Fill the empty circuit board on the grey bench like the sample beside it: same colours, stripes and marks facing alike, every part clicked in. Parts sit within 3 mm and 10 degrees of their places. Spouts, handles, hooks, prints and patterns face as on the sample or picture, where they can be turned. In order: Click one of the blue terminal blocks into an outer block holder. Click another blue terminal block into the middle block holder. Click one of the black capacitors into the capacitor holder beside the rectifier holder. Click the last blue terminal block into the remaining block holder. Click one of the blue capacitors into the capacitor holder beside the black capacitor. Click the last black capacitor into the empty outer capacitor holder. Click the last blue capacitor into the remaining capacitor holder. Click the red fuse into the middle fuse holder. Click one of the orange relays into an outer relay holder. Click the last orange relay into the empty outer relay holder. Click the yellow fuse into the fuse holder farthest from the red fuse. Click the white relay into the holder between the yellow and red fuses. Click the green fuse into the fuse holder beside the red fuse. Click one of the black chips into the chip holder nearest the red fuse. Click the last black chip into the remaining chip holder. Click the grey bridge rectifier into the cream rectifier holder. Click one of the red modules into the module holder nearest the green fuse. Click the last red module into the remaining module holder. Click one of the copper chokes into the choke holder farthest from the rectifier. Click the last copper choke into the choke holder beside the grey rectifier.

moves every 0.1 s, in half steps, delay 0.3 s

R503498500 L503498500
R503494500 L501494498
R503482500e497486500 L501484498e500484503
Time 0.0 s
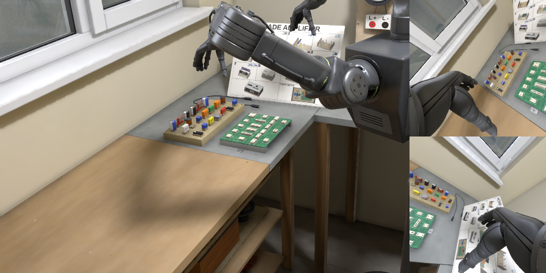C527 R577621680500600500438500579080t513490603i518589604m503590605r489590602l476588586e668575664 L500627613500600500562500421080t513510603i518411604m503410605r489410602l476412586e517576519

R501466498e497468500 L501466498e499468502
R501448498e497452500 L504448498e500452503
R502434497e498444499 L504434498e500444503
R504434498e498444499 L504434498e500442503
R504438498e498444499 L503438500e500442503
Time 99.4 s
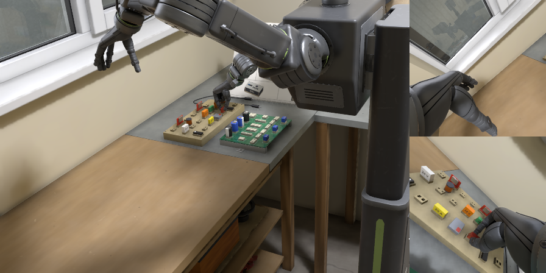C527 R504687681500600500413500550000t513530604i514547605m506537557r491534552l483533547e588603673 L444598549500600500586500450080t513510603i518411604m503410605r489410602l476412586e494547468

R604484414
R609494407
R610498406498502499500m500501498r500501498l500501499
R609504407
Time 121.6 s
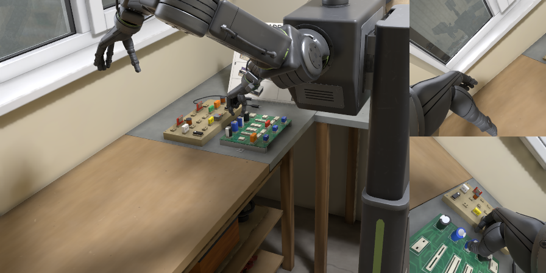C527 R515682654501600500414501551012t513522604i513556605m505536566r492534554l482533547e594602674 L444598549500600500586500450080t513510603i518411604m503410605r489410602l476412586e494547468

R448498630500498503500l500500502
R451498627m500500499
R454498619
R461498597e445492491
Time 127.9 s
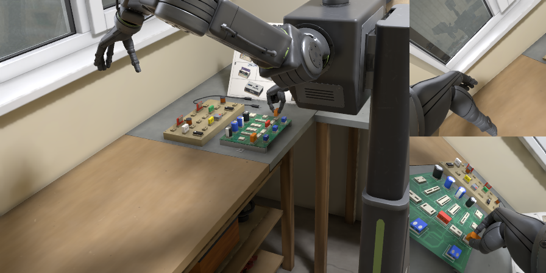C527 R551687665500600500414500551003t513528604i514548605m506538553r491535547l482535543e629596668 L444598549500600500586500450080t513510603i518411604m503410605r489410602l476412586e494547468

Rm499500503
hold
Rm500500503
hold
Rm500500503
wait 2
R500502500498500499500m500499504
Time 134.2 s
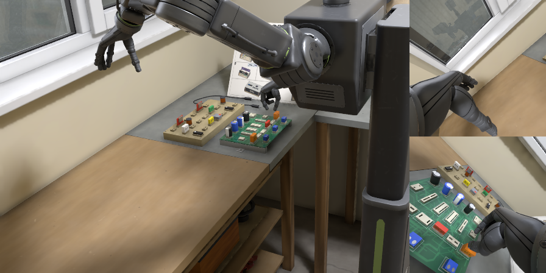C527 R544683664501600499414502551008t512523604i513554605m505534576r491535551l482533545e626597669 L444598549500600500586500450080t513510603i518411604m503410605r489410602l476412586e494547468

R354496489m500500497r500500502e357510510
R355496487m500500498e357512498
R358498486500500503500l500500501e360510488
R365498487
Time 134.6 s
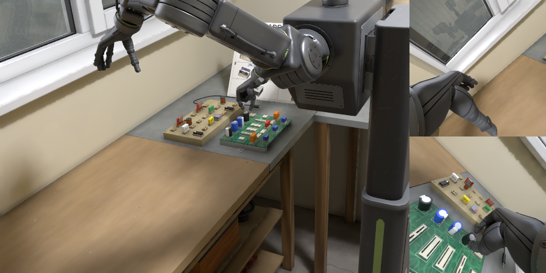C527 R522681663502600499414502551009t512524604i513554605m505536564r491534554l482532548e606599674 L444598549500600500586500450080t513510603i518411604m503410605r489410602l476412586e494547468

R392502490m500500499
R422506492
R456506496
hold
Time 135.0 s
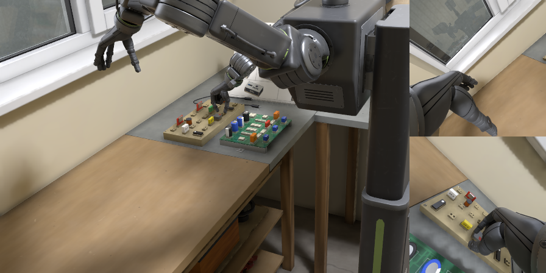C527 R500681662501600499414501551009t512524604i513554605m505536563r491534556l482532549e584600673 L444598549500600500586500450080t513510603i518411604m503410605r489410602l476412586e494547468

hold
hold
hold
hold
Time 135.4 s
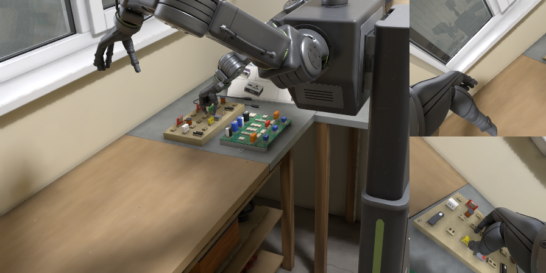C527 R492682661501600500414501551009t512524604i513554605m505536563r491534556l482532549e575602671 L444598549500600500586500450080t513510603i518411604m503410605r489410602l476412586e494547468

hold
hold
R506498499
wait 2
R503500500
hold
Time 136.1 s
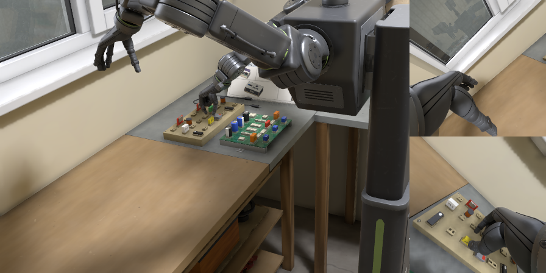C527 R492682661500600500414500551009t512524604i513554605m505536563r491534556l482532549e575602671 L444598549500600500586500450080t513510603i518411604m503410605r489410602l476412586e494547468

hold
R503508500
R503516500
R503526500
R501530498
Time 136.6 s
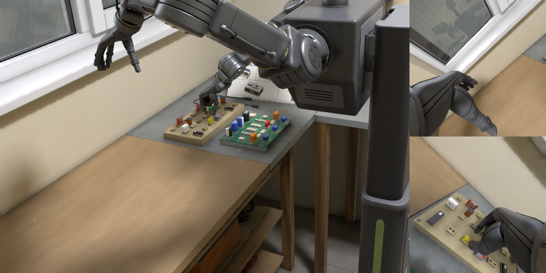C527 R492682661500600500414500551009t512524604i513554605m505536563r491534556l482532549e576602671 L444598549500600500586500450080t513510603i518411604m503410605r489410602l476412586e494547468

R501528498
R501522498
hold
hold
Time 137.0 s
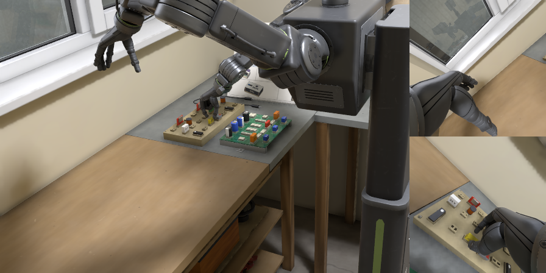C527 R492687662500600500414501551009t512524604i513554605m505536563r491534556l482532549e575604670 L444598549500600500586500450080t513510603i518411604m503410605r489410602l476412586e494547468

hold
hold
Rt500503500i500498500
Rt500505500i500496500
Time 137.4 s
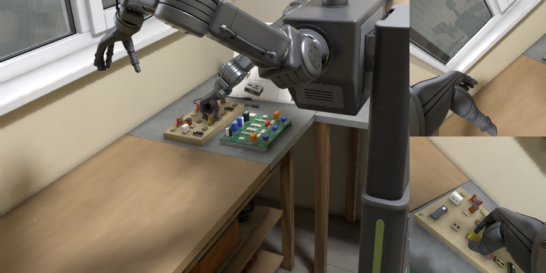C527 R492689661500600500414500551009t512524604i513554605m505536563r491534556l482532550e574606670 L444598549500600500586500450080t513510603i518411604m503410605r489410602l476412586e494547468

Ri500496500
Rt500504500i500495500
Rt500504500i500495500
Rt500504500i501495500
Rt500502500i500498500
Rt501504498i501495498m500500499r500500499
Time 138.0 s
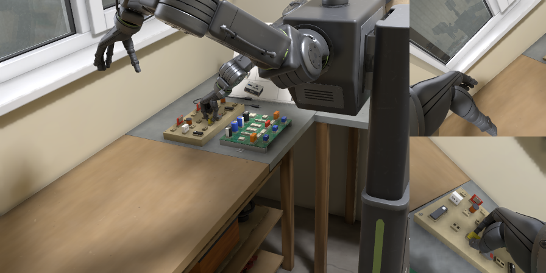C527 R492689661500600500414500551002t513529604i513550605m505536563r491534556l482532549e574606670 L444598549500600500586500450080t513510603i518411604m503410605r489410602l476412586e494547468

Rt501509497i502491496m500500497r500500498l501501498
Rt501510496i502489496r500500497
Rm500500497
R503484500t501510497m500500497r500500498l500500498
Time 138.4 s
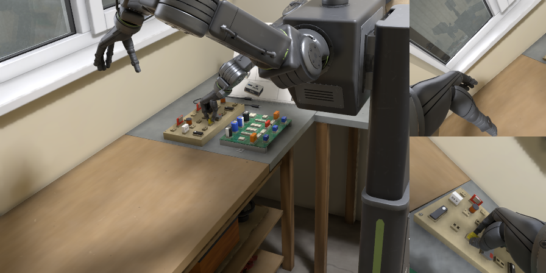C527 R492689661500600500414500551000t513530605i513548606m505536562r491534555l482532549e574606670 L444598549500600500586500450080t513510603i518411604m503410605r489410602l476412586e494547468

R505468496r500500498
R523448484m500500497r500500498l500500498e521468512
R546436466e537464516
R574446447m500500497r500500498l500501498e555470519
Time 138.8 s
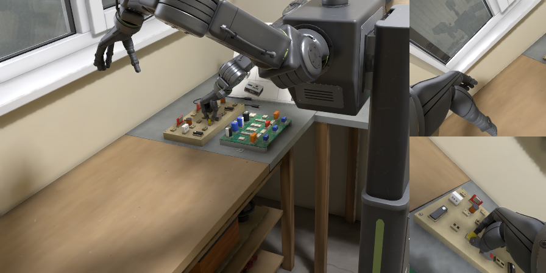C527 R492688661500600500414500551000t513531604i514547605m505536559r492534553l482533547e574606670 L444598549500600500586500450080t513510603i518411604m503410605r489410602l476412586e494547468

R594464432e560486515
R608484422e564498513
R613494418m500501498r500501498l500501499
R616500418
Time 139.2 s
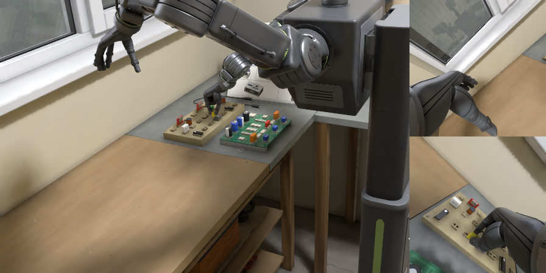C527 R497680657500600500414500551000t513531604i514547605m505536556r492534550l482533545e580601672 L444598549500600500586500450080t513510603i518411604m503410605r489410602l476412586e494547468

R616504418
R608520422
R596538428e523534494
R570548449r500501499l500500499
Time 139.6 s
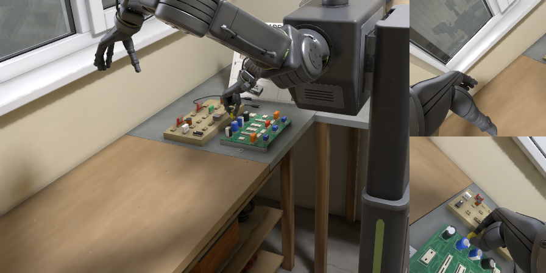C527 R514678645500600500414500551000t513531604i514547605m506537553r492534548l482535544e590601674 L444598549500600500586500450080t513510603i518411604m503410605r489410602l476412586e494547468

R542546468
R520532485
hold
hold
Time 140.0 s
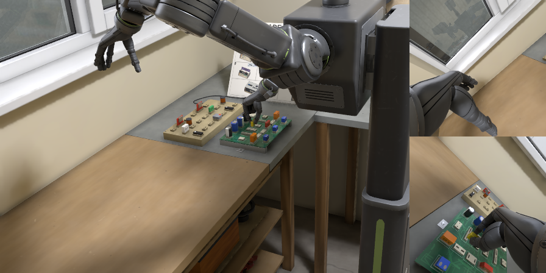C527 R529683634500600500414500551000t513531604i514547605m506538553r492535548l482535543e596606673 L444598549500600500586500450080t513510603i518411604m503410605r489410602l476412586e494547468

hold
hold
R500500500m499499501r500501500
Rm499500502
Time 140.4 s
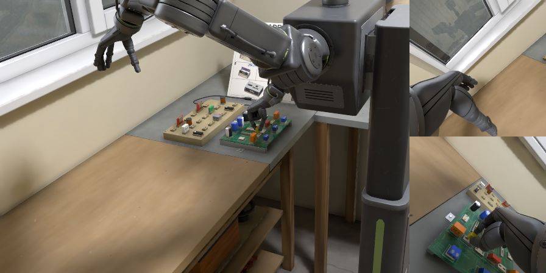C527 R532687632500600500414500551000t513531604i514547605m506538553r492535547l481535542e595609673 L444598549500600500586500450080t513510603i518411604m503410605r489410602l476412586e494547468

hold
Rm500500502
Rm500500502
Rm500500502
Rm500500502
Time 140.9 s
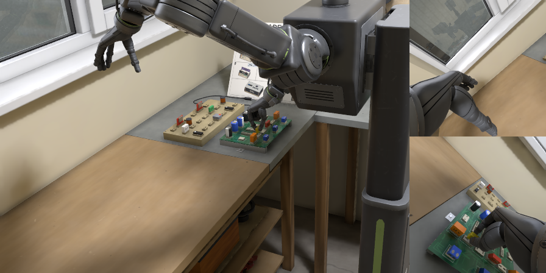C527 R532687632500600500414500551000t513531604i514547605m505537555r492536547l481535542e595609673 L444598549500600500586500450080t513510603i518411604m503410605r489410602l476412586e494547468

Rm500500502
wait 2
R503502500499504502500m500499505
R503506500499506502500
R502508501m500499505
R500510500m500499505
R501510498499502502500
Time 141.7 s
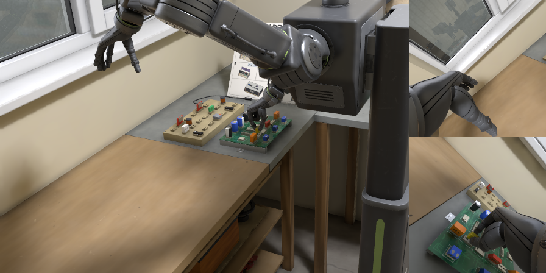C527 R532687632500600499414500551000t513531604i514547605m505537559r492536547l481535542e595609673 L444598549500600500586500450080t513510603i518411604m503410605r489410602l476412586e494547468

R501510498m500498504
hold
hold
hold
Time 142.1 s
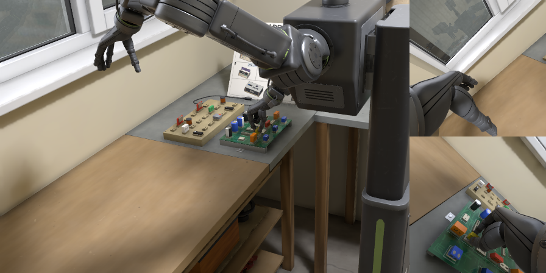C527 R531689632499600499415500553000t513531604i514547605m505535566r492536547l481535542e595610672 L444598549500600500586500450080t513510603i518411604m503410605r489410602l476412586e494547468

Rm500497502
Rm500502507
Rm500503508
Rm500504508
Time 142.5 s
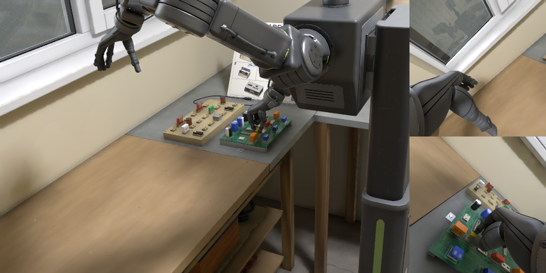C527 R531689632499600499415500553000t513531604i514547605m505534568r492536547l481535542e595610672 L444598549500600500586500450080t513510603i518411604m503410605r489410602l476412586e494547468

Rm500502506
Rm500501505
Rm500500505
Rm500500504
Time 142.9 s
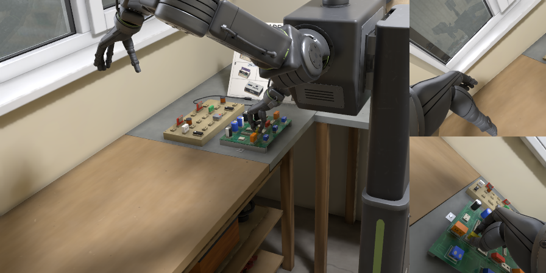C527 R531689632499600499415500553000t513531604i514547605m505535577r492536547l481535542e595610672 L444598549500600500586500450080t513510603i518411604m503410605r489410602l476412586e494547468

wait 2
Rm499501504
hold
Rm500501504
Rm500501504
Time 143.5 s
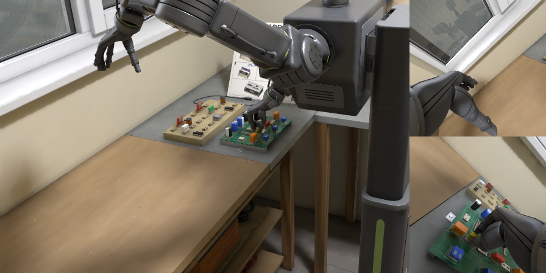C527 R531689632499600499415500553000t513531604i514547605m505536584r492536547l481535542e595610672 L444598549500600500586500450080t513510603i518411604m503410605r489410602l476412586e494547468

Rm500501504
Rm500502504
hold
hold
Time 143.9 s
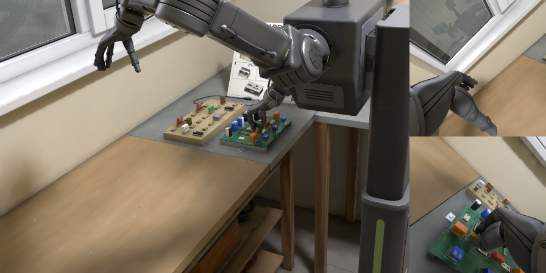C527 R531689632499600499415500553000t513531604i514547605m504537589r492536547l481535542e595610672 L444598549500600500586500450080t513510603i518411604m503410605r489410602l476412586e494547468

R503506500m500502504
R503510500
R503516500m499503505
R503522500m499504505
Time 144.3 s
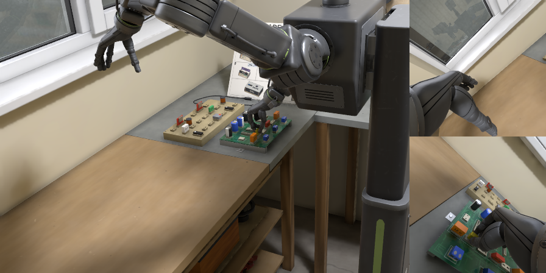C527 R531689632499600499415500553000t513531604i514547605m504538592r492536547l481535542e595610672 L444598549500600500586500450080t513510603i518411604m503410605r489410602l476412586e494547468

R503526500m499505505
R503530500m498507506
R503530500
R503530500
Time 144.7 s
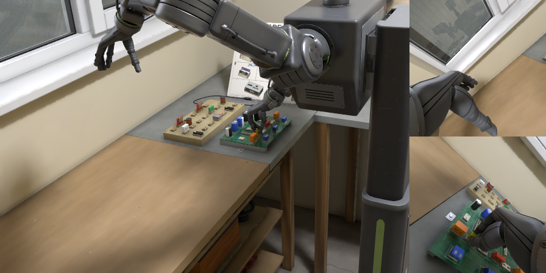C527 R531690632499600499415499553000t512530604i514547605m504537592r492536547l481535542e595611672 L444598549500600500586500450080t513510603i518411604m503410605r489410602l476412586e494547468

hold
R504526501m500503505
R504514501m499504506
R506502499m500505506e494496501
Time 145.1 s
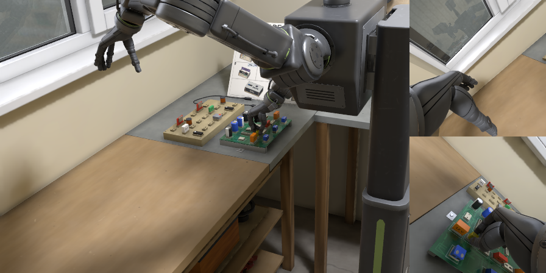C527 R531691632498600499415499553000t512530604i514546605m504537590r492536547l481535542e594612672 L444598549500600500586500450080t513510603i518411604m503410605r489410602l476412586e494547468

R504500498m500507507e494496501
Rm501508507
R503502500m501509507
hold
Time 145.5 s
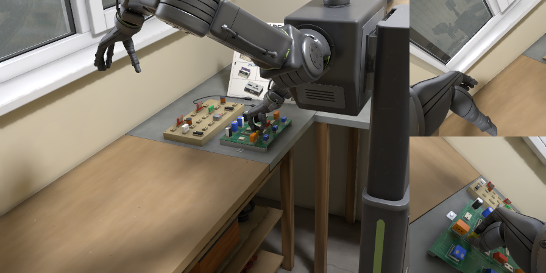C527 R531691632499600499415499553000t513530604i514546605m504536590r492536547l481535542e594611672 L444599549500600500586500450080t513510603i518411604m503410605r489410602l476412586e494547468

hold
hold
R503502500t501507498i501493498m500501503
R503500500t500503499i500497499m500500501
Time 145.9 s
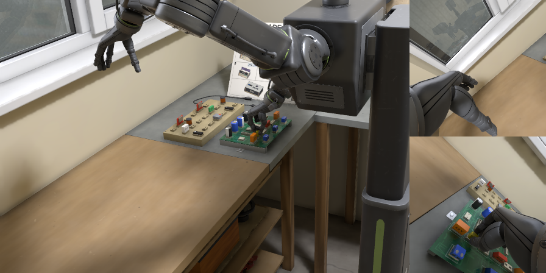C527 R532691632499600499415500553000t513531604i514547605m504538591r492536547l481535542e594611672 L444598549500600500586500450080t513510603i518411604m503410605r489410602l476412586e494547468

Rt500499500i500501500m500501500
R503496500t500499500i500501500m500501500
R503484500t500498500i500502500
R496470502t500498500i500502500
R471452507t500495500i499506500m500497491r500499502l500499502
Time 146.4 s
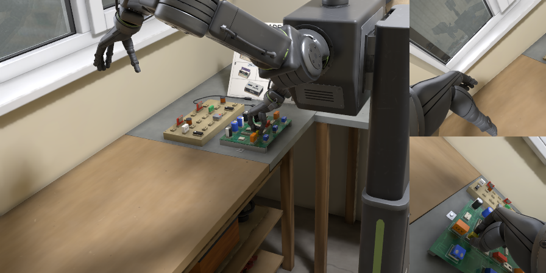C527 R532691632499600499415500553001t513529605i514548606m504538591r492536547l481535542e594611672 L444598549500600500586500450080t513510603i518411604m503410605r489410602l476412586e494547468

R441444515501498498500t500494500i499508500m500495484r500498503
R409454522t500495500i499506500m500498481r500498506l501498505e444470503
R388472527m500500486l500500503e425478496
R376486531500498500500m500502489l500500502e415484489
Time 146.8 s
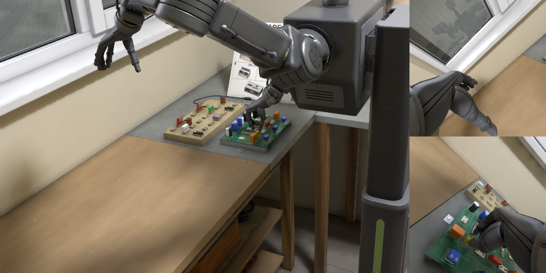C527 R529686633499600499415500553006t513526605i514552606m504537586r492536548l481534543e595609673 L444598549500600500586500450080t513510603i518411604m503410605r489410602l476412586e494547468

R371492532m500500494r500500502l500500501e409488483
R371496532502498501500r500500502l501499503
R369496530m500499498
R369498533502498501500
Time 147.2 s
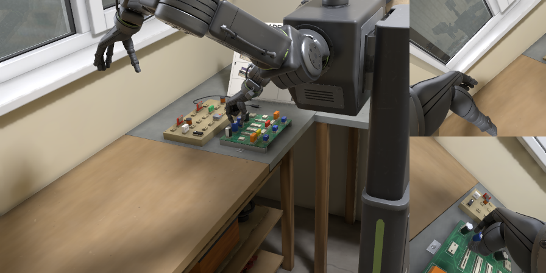C527 R512682637500600499415501552011t513522605i513556606m504537567r492534553l481534547e585605672 L444598549500600500586500450080t513510603i518411604m503410605r489410602l476412586e494547468

R369498533m501500498e413500464
R372498533502498501500e412498458
R379498530e419500456
R402498525m500500499e431504459
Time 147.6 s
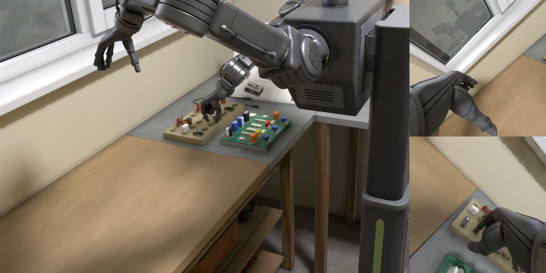C527 R491681643501600499414501551011t513522605i513556606m504536565r492534555l482533550e571604669 L444598549500600500586500450080t513510603i518411604m503410605r489410602l476412586e494547468

R431500518e450506467
R462500510
R484500506m500500499
hold
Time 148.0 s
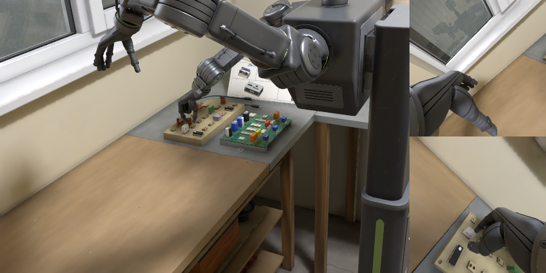C527 R473681648501600500414501551012t513522605i513556606m505536563r492534555l482533550e558604663 L444599549500600500586500450080t513510603i518411604m503410605r489410602l476412586e494547468

hold
hold
R503510500
R503518500
R503528500
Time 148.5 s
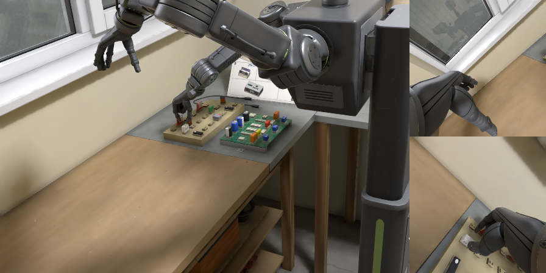C527 R469682649500600500414500551012t513522605i513556606m505536563r492534555l482533550e554605660 L444598549500600500586500450080t513510603i518411604m503410605r489410602l476412586e494547467

R503530500
R503528500
R503520500
R503514500
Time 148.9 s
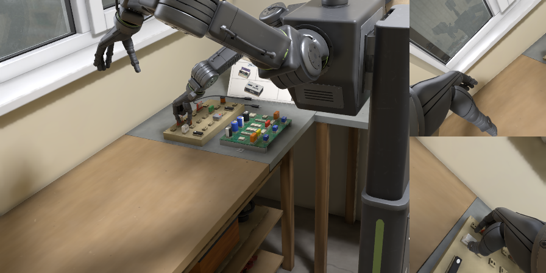C527 R469684649500600500414500551012t513522605i513556606m505536562r492534555l482533550e554606660 L444598549500600500586500450080t513510603i518411604m503410605r489410602l476412586e494547468

hold
hold
hold
hold
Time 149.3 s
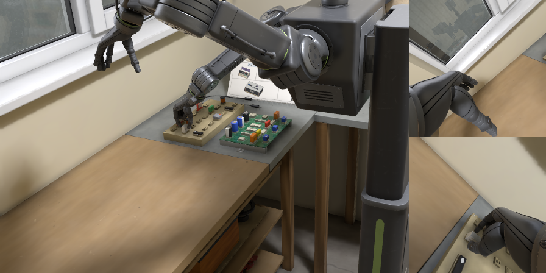C527 R469688649500600500414500551012t513522605i513556606m505536562r492534555l482533550e553609659 L444598549500600500586500450080t513510603i518411604m503410605r489410602l476412586e494547468

Rt500506500i500494500
hold
Ri500494500
Rt500505500i501494500
Rt500505500i501494500
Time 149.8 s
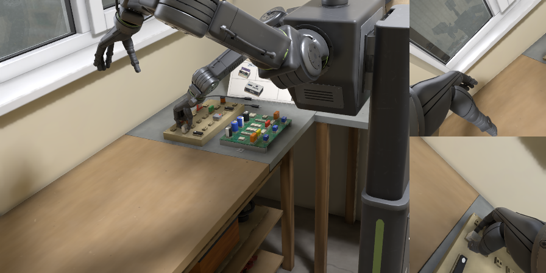C527 R469688648500600500414500551008t513524605i513554606m505536562r492534555l482533550e553609659 L444598549500600500586500450080t513510603i518411604m503410605r489410602l476412586e494547468

Rt500502499i500496499
Rt501506498i501492497m500500499r500500499l500500499
Rt501511496i502488495m500500497r500500497l500500498
R503490500t501513495i502488495
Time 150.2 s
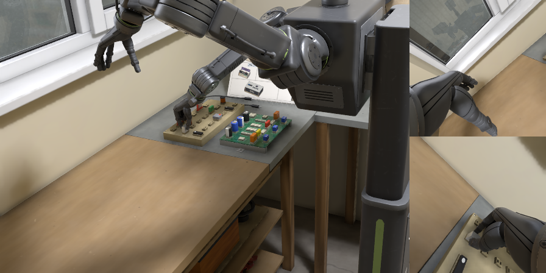C527 R469688648500600500414500551002t513528605i513550607m505536562r492534555l482533550e553609659 L444598549500600500586500450080t513510603i518411604m503410605r489410602l476412586e494547468

R503478500m500500497l501500498
R516458499t501512496m500500497r500500498l501501498
R539442496r500500498e528460529
R571440493m500500497r500500498l500500498
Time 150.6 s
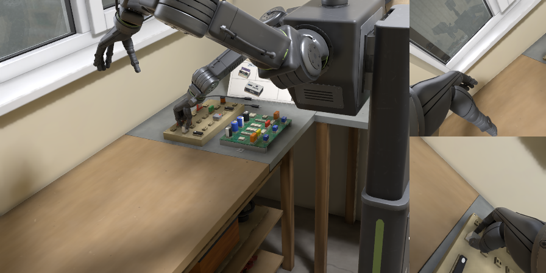C527 R469688649500600500414500551001t513529604i513548605m505536560r492534553l482533548e553609659 L444598549500600500586500450080t513510603i518411604m503410605r489410602l476412586e494547468

R600456489
R621474487m500500497r500500498l500500498
R632488485
R635494485e596494538
